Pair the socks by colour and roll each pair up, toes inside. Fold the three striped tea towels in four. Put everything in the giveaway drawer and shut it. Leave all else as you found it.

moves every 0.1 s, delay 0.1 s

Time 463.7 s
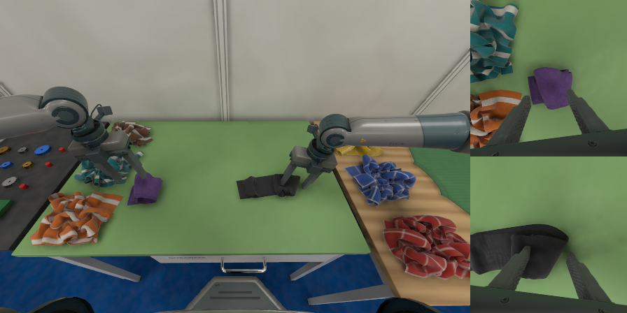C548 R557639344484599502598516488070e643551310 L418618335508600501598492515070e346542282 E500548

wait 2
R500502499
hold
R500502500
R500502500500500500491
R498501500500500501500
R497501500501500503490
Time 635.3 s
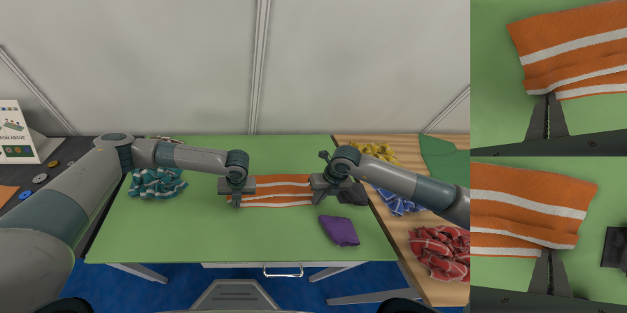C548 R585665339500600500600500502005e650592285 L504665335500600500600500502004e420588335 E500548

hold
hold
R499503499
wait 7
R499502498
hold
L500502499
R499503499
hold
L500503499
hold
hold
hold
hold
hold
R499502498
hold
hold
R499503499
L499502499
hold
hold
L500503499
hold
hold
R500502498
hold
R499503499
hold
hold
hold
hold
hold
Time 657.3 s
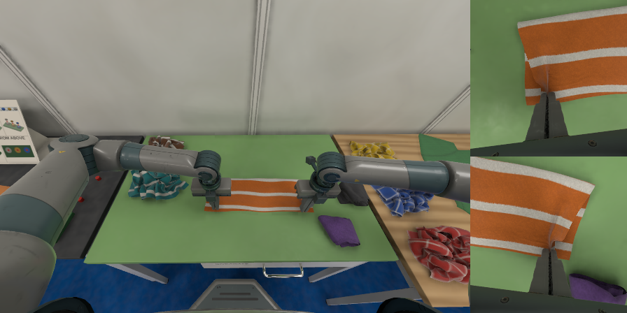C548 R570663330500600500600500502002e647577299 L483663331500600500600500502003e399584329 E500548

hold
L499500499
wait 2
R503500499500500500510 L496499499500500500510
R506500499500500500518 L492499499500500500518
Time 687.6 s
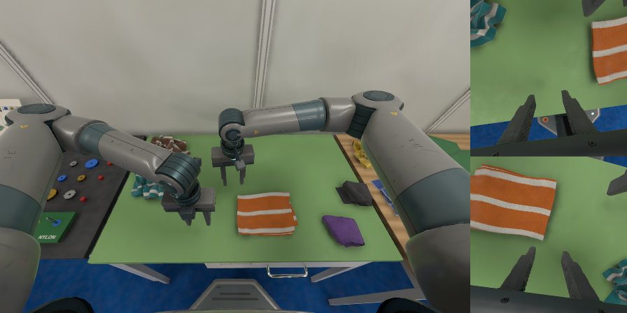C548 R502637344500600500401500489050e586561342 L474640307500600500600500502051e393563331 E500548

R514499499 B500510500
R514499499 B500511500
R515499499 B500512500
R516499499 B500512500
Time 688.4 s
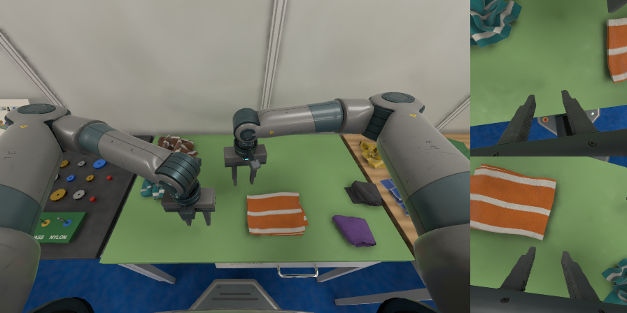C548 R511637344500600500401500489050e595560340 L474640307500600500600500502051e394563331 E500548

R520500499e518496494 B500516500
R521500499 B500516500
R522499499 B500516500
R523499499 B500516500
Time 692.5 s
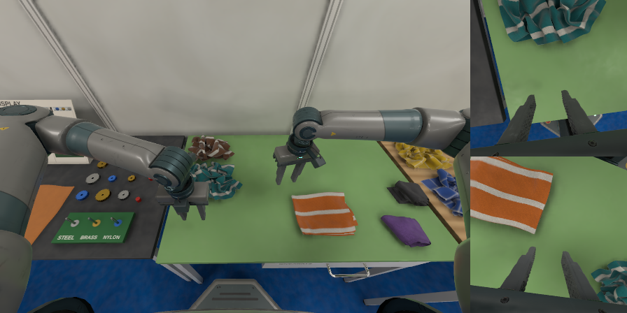C548 R547638347500600500403500474050e627558324 L466640314500600499600500502051e383561325 E500548

R454503510501481500500e457502528 L471498529
R457504509501480501500e460503524 L474499528
R459505508501480501500e463502521 L475499528
R462505507500482501500 L477500528
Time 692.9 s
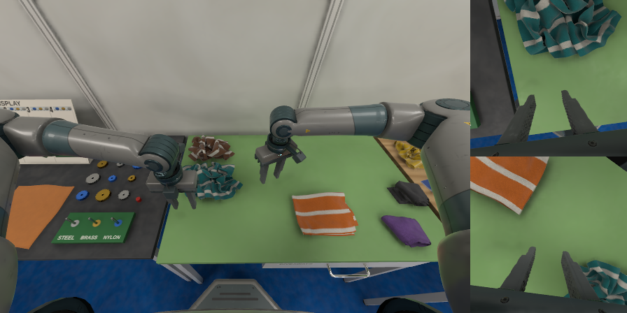C548 R532640351500600500411500454050e614559332 L458640323501600499600499502051e374558318 E500548

R464506506500483500500 L479500528
R466507506500484500500 L481500527
R467509506500484500500 L482501526501500501500
R469510505501484501500 L483502526
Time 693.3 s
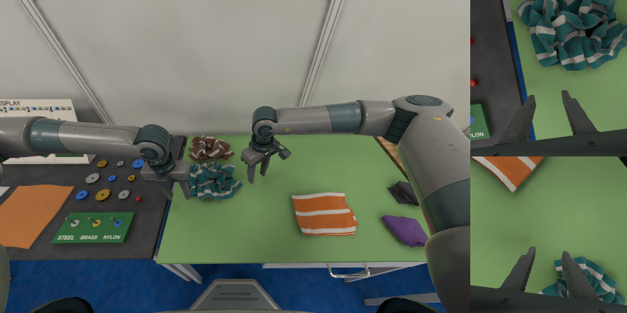C548 R521642353501600500421500438050e603560337 L451640332501600499600499502051e370557314 E500548

R471511504501484501500 L484504526
R474513504501484501500 L486504526
R476513503500485500500 L488504524e499499499
R484509502500490500500 L492503517e500499500
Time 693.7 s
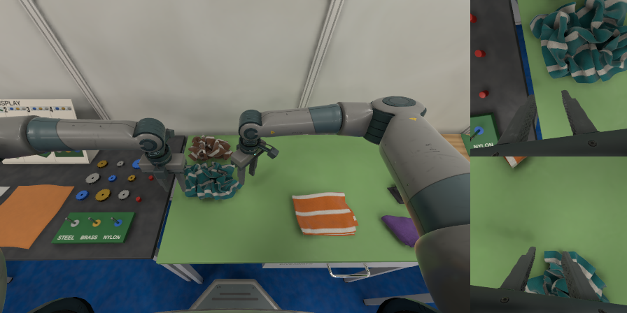C548 R513645354500600500432500427050e597562339 L447642340500600500600500502051e368557313 E500548

R491505500 L496501510e501499501
Le501500501
L501499500
hold
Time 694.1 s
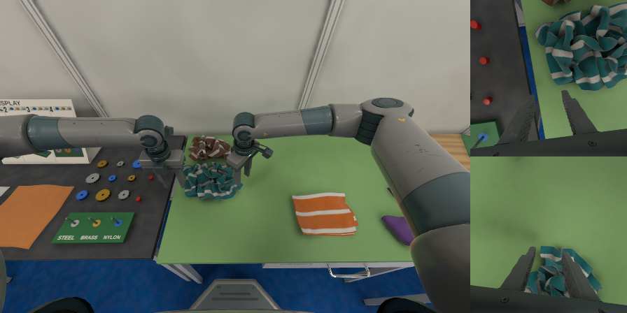C548 R510648355500600500437500423050e592564340 L445643344500600500600500502051e368557313 E500548

hold
R498496507500506500500 L499499508
R496494516500513500500 L498499517
R493493523500518500500 L496499524
R492494525500521501500 L496499527
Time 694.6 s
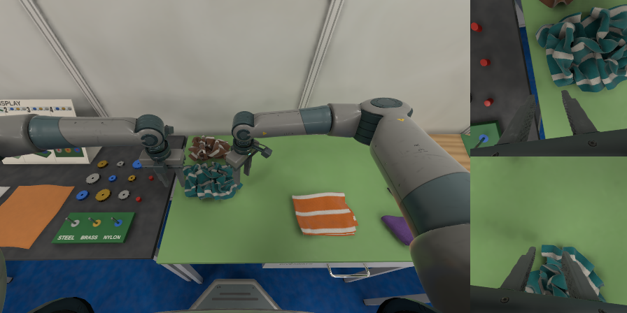C548 R509647358500600500431500428050e590564341 L444643347500600500600500502051e369557314 E500548

R491494525501522501500 L496499527
R491495524501522500497 L496499526
R491497523501522500500 L496499525
R490498523500521500500 L496499525e509499508
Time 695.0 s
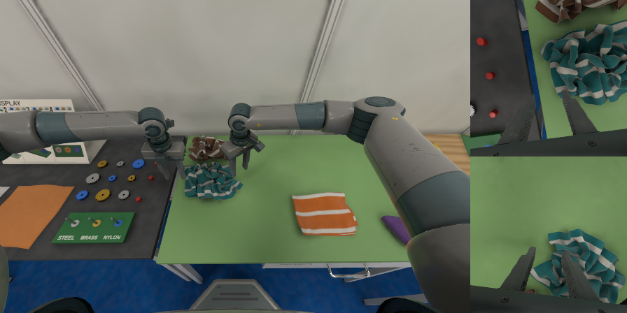C548 R506645365500600500417500444047e587564341 L443643354500600500600500502051e370557315 E500548

R490499524500520500500 L497499525e510497509
R488500525500519500500 L497499525
R487503526501518500500 L497500524
R486505526501518500500 L497500524
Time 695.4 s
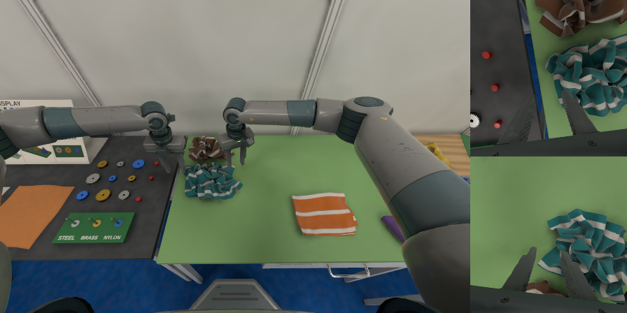C548 R502646374500600499406500466047e579565343 L441643364500600500600500502051e373556317 E500548

R486506526501517500500 L498501523
R486507523501517500500 L498501521
R488508519501517500500 L498501518
R490510513501517500500 L498501515
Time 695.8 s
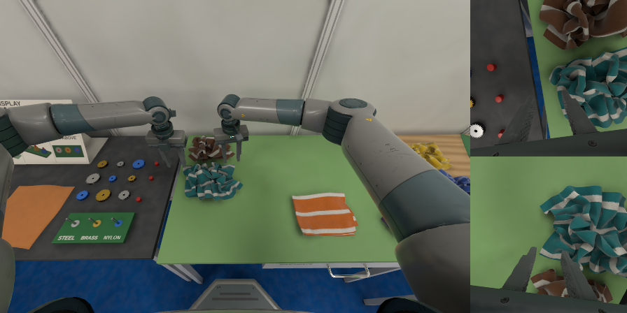C548 R497648382500600499401500485047e571567343 L440644371500600500600500502051e376557319 E500548

R493513507501512501500 L499501512
R496516503 L500501509
R497520500 L500501507
R498523500 L500501505
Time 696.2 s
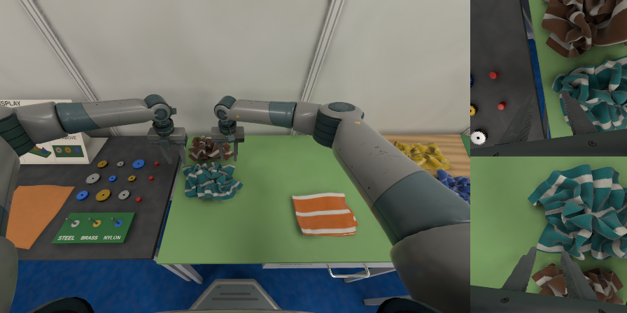C548 R495653384500600500400500497047e568570343 L440645375500600500600500502051e377558320 E500548

R498523499 L500501504
R499521499 L500501503
R500517499 L500501502
R501513499 L501501501
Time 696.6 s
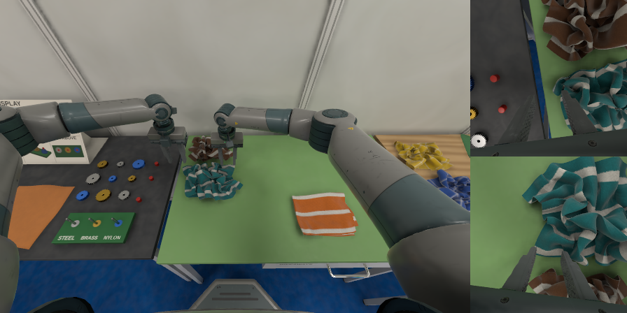C548 R494659385500600500400500497047e566574342 L440645377500600500600500502051e378558321 E500548

R501510499 L501501501
R501508499
R501506499 L501500500
R501504499 L501500500
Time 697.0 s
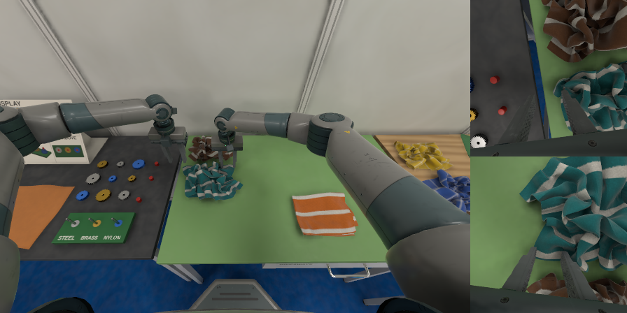C548 R494664385500600500400500498047e566576342 L439646377500600500600500502051e378559321 E500548

hold
R501500499500500500497
R501500499500500500496
hold
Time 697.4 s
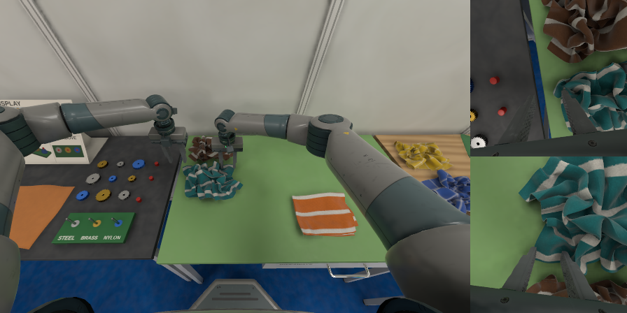C548 R494665385500600500400500498043e565577341 L440646378500600500600500502051e378559321 E500548

R500499498500500500503
hold
hold
hold
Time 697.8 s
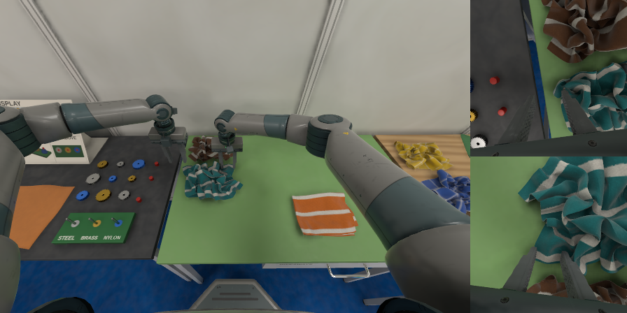C548 R494665384500600500400500498046e565577341 L440646378500600500600500502051e378559321 E500548

hold
R501500499
R501501499
R501503499
R501504499
R501504499
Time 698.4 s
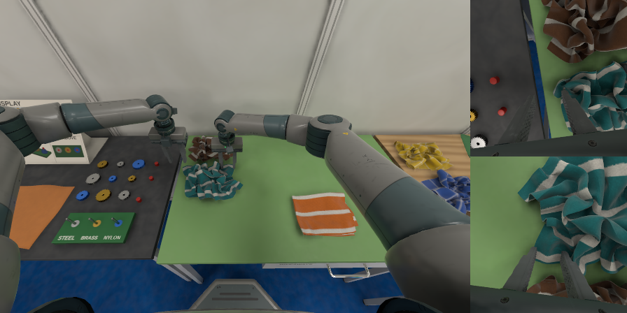C548 R494665385500600500400500498046e565577341 L440646378500600500600500502051e378559321 E500548

R501504499500501500500
hold
R501503499500501499500
R501503499500501499493
hold
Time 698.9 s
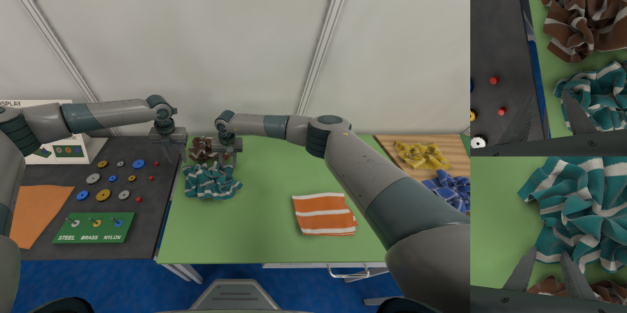C548 R494665385499600500400499498044e565577342 L439646378500600500600500502051e378559322 E500548

hold
hold
R501503499500500499496
R500503499
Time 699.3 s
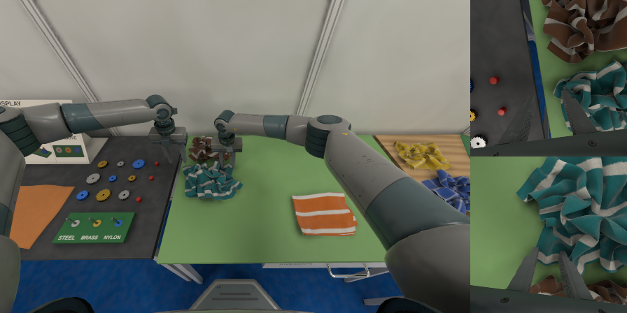C548 R493665385499600500400499499035e565577342 L439646378500600500600500502051e378559322 E500548

R499503499500500499494
R498503499
R498503499500500499495
R497503498
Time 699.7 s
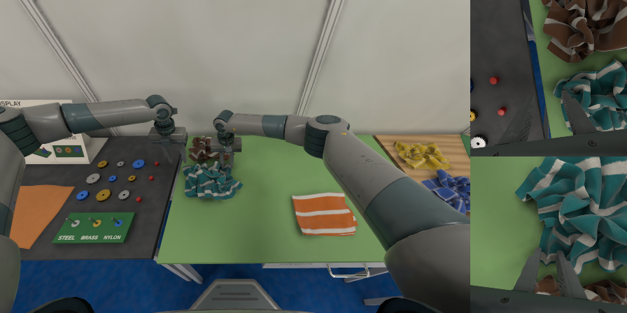C548 R492665385500600500400500498024e563577342 L439646378500600500600500502051e378559322 E500548

R497503498500500500495
R496503498
R496503498500500500495
R496503498
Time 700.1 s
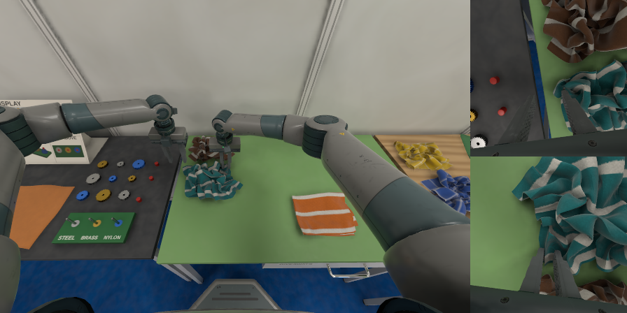C548 R491665385499600500400499498013e562577342 L439646378500600500600500502051e378559321 E500548

R497503498500500499496
R497503498
R498503498500500499497
R498503498500500500500
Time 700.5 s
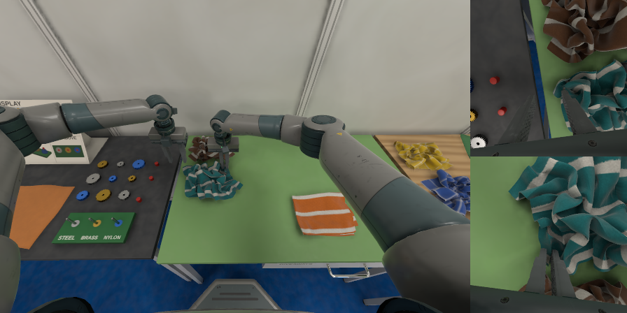C548 R490665385500600500400500498004e561577342 L439646378500600500600500502051e378559322 E500548

hold
hold
R501503499500500500497
hold
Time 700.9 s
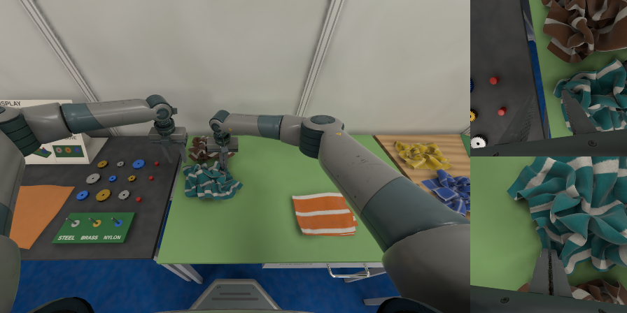C548 R489665385500600500400500498002e561577342 L439646378500600500600500502051e378559321 E500548

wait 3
R501504498
hold
hold
R503499498
R504494498
R506490498
R507488498
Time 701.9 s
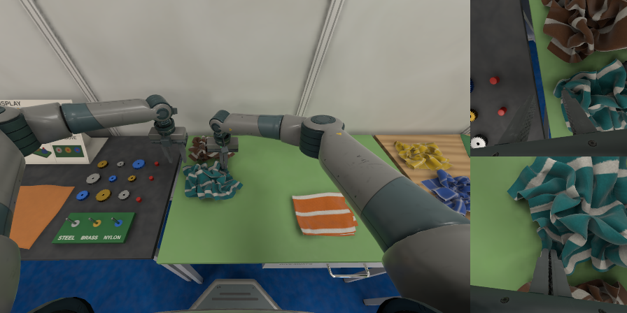C548 R490665384500600500400500498002e562577342 L440646378500600500600500502051e378559321 E500548

R511487498 L501498498
R515488499
R522489500
R527490501
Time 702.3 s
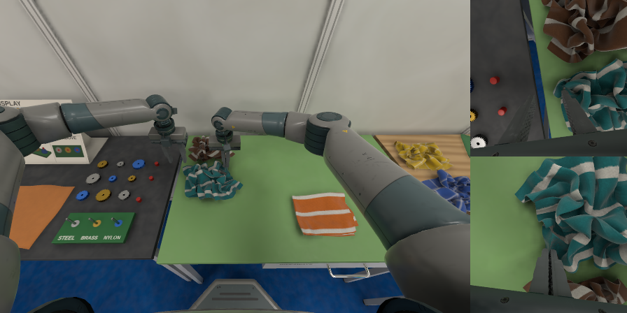C548 R493661384500600501400500498002e566574342 L440646377500600500600500502051e378559321 E500548

R533491501499501500500
R536492501
R538493501
R538495501
